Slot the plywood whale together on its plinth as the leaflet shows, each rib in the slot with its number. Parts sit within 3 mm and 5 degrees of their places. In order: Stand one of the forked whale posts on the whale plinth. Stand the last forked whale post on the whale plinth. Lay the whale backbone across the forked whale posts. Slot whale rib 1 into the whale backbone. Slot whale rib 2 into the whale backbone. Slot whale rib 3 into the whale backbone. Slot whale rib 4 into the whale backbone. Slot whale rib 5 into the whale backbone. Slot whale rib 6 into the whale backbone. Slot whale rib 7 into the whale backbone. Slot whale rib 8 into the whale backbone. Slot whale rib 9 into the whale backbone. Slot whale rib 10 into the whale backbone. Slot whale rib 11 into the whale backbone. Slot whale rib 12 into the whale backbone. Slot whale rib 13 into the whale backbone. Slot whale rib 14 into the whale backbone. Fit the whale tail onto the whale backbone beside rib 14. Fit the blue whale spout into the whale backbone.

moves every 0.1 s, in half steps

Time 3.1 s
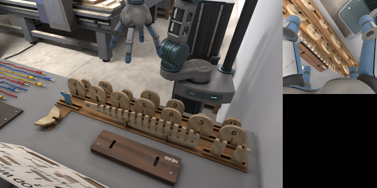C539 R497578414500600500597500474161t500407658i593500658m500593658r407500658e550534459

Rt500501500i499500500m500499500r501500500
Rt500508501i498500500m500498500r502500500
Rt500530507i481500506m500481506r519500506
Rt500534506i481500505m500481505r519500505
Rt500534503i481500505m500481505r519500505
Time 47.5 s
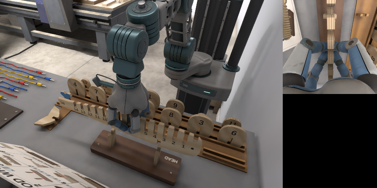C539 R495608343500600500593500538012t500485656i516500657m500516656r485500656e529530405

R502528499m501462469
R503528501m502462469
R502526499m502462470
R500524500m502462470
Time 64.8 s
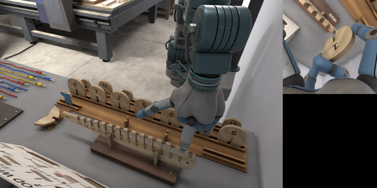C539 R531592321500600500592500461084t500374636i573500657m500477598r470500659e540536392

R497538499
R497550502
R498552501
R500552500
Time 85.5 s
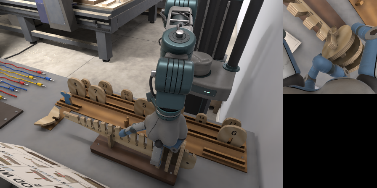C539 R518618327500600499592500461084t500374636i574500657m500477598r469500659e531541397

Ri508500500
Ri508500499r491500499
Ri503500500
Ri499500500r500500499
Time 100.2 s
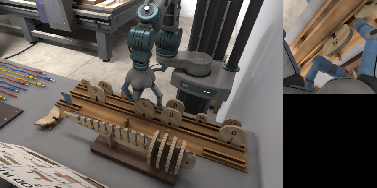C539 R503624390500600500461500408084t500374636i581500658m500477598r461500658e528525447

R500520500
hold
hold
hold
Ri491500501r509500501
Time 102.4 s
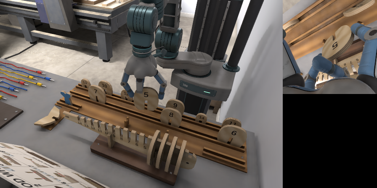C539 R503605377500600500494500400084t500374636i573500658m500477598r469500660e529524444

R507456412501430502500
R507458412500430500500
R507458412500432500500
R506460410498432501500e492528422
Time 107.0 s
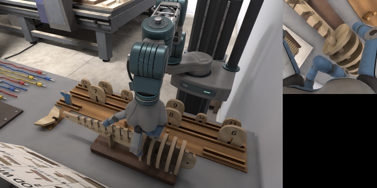C539 R506611333499600497592500461084t500374636i577500658m500477598r461500658e525540403

R527412509500516500500
R561440520502534499500
R592480531502554499500
R610510536502564499500
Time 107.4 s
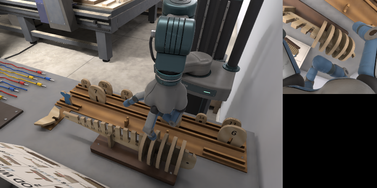C539 R520601337499600498576499436084t500374636i577500658m500477598r461500658e531534408

R614522535501568497500
R612526537501568497500
R612526537502566496500
R614526535502566496500
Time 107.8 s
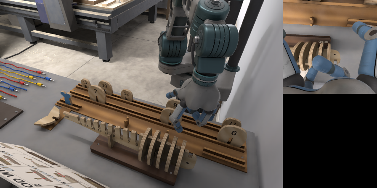C539 R544607344499600499537499407084t500374636i577500658m500477598r461500658e540529416

R614528535501566497500
R612528537501566497500
R611526538502566499500
R607524535503562498500
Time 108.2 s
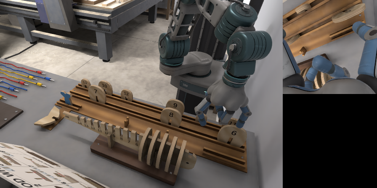C539 R564611351499600499495499400084t500374636i577500658m500477598r461500658e547527418

R596522530501556497500
R573518524501542497500
R551514517501528497500
R527508509502514499500
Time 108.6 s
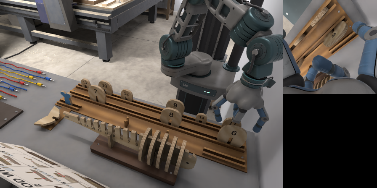C539 R581616356499600500462500408084t500374636i577500658m500477598r461500658e552526418

R509502503
hold
R500500500499500498500
R499500498
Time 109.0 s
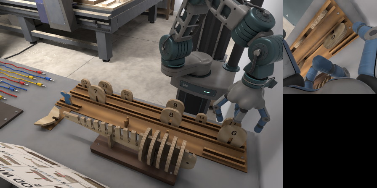C539 R582616356500600500461500408084t500374636i577500658m500477598r461500658e552526417

hold
hold
R500516500
R501532502
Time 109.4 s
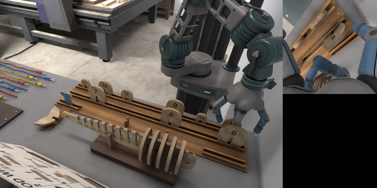C539 R582617356500600500461500408084t500374636i577500658m500477598r461500658e552527417

R501542502e505514490
R500544500e506514487
R500542500e505512485
R500534500e507508488
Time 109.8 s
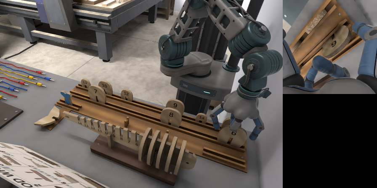C539 R582627356500600500461500408084t500374636i577500658m500477598r461500658e554529414

R500520500e503506493
Re499502498
hold
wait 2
Ri491500500r510500500
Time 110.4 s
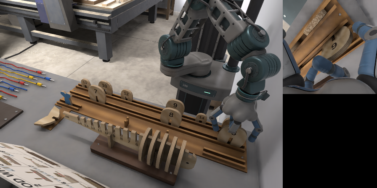C539 R582628356500600500461500408084t500374636i577500658m500477598r461500658e554530414

hold
Ri491500500r510500500
Ri491500500r510500499
Ri489500500r512500498
Ri487500500r513500497
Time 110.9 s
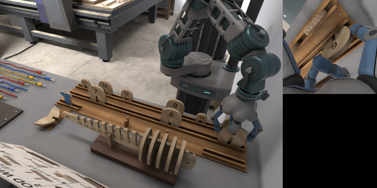C539 R582628356500600500461500408084t500374636i571500658m500477598r468500659e554530414

Ri485500500r516500495
Ri482500501r517500494
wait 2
R500478500
R498450501
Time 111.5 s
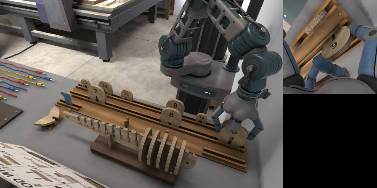C539 R582627356500600500461500408084t500374636i571500658m500477598r469500660e554529414

R492420498500496500500
R477404494500488500500
R446408483500470500500
R415424476503454501500
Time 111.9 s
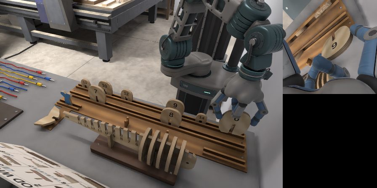C539 R574607354500600499476499403084t500374636i571500658m500477598r469500660e550526420

R393440472503444501500
R384452468500438500500
R382456470498436501500
R382458470499436503500
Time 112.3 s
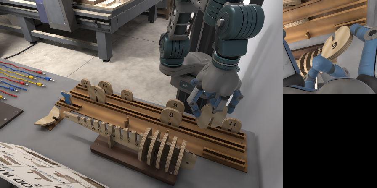C539 R551596348501600500520499402084t500374636i571500658m500477598r469500660e543526420

R381458468501436502500
R381458468501436502500
R381458468500438500500
R384458468498438501500
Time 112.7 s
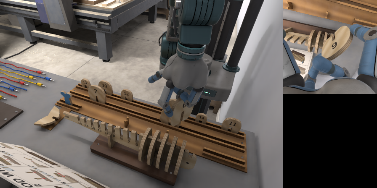C539 R526587342500600500561500421084t500374636i571500658m500477598r469500660e536529414

R383460467498436501500e461530447
R385460467500438500500e457540437
R398486471500444500500
R411522477499454503500
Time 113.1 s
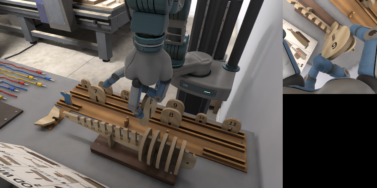C539 R504582336501600500589499454084t500374636i571500658m500477598r469500660e528535403

R448542486499474503500
R480544494499490503500
R496528498
R500512500
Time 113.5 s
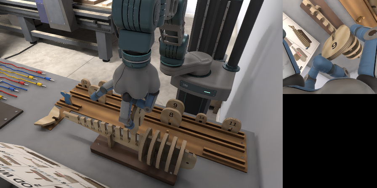C539 R499589335500600500592500461084t500374636i571500658m500477598r469500660e524538401

R500502500
hold
hold
R500520500497500499500
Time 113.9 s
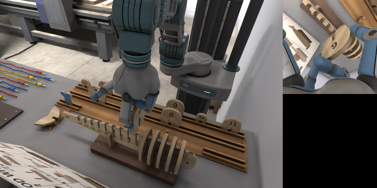C539 R499590335500600500592500461084t500374636i571500658m500477598r469500660e524538402

R498538501
R499550503
R500554500
R502552499
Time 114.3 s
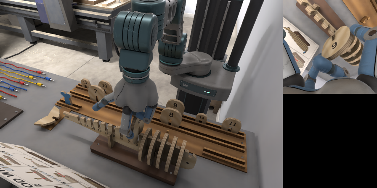C539 R499600335500600499592500461084t500374636i571500658m500477598r469500660e523538404

R501546502
R501540502
R500534500
R500536500
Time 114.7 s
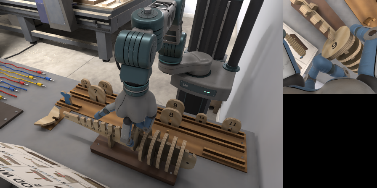C539 R499609335500600499592500461084t500374636i571500658m500477598r469500660e523539404

R500542500
R500544500
R498540501
R498524501
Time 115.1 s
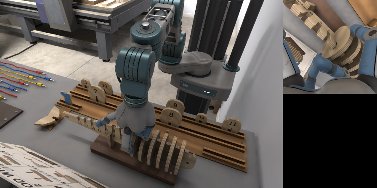C539 R499618335500600499592500461084t500374636i571500658m500477598r469500660e522541403

R500508500
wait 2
Ri508500500r490500500
hold
Ri509500499r491500499
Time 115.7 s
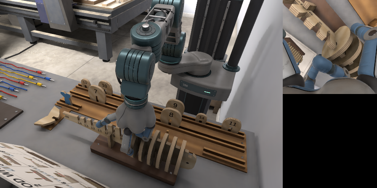C539 R499618335500600499592500461084t500374636i575500658m500477598r464500659e522541403

Ri504500499r495500499
Ri500500499r500500499
Ri498500500
Ri498500500r502500499
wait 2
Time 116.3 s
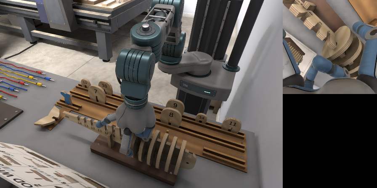C539 R499618335500600499592500461084t500374636i577500657m500477598r461500658e522541403

R500476500
R496454505500502500500
R481446529500516500500
R463454557500534500500
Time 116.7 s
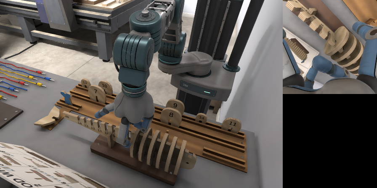C539 R497609339499600499589500454084t500374636i577500657m500477598r461500658e522539406

R445476584500550500500
R436500599502558499500
R432514604501562497500
R432514604501562497500
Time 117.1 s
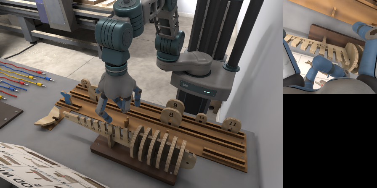C539 R484609360500600499562499421084t500374636i577500657m500477598r462500658e519533421

R432512604502562499500
R431512603502560499500
R431514603502562499500
R430514605502562499500
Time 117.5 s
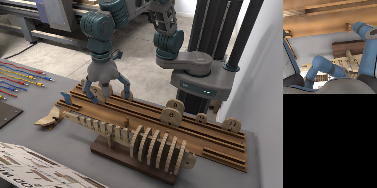C539 R471612379500600499526499404084t500374636i577500657m500477598r462500658e515530434

R432514604501562502500
R434514603501560502500e479502552
R436512596502556499500
R441510589500552500500
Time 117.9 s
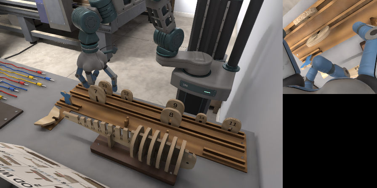C539 R456615403500600500478500402084t500374636i577500657m500477598r462500658e511530445

R454510568500540500500
R470506546500528500500
R485502524502514499500
hold
